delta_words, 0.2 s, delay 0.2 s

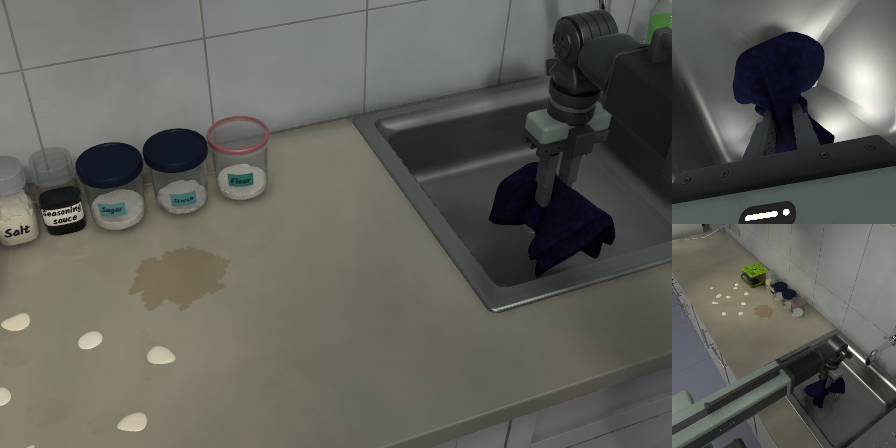R 326 786 999, 0 100 0, 93 0 37, 23. Camera 1614, 0 65 76, 100 0 0

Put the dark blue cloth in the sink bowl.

R down 48 tipaway 0 close 9
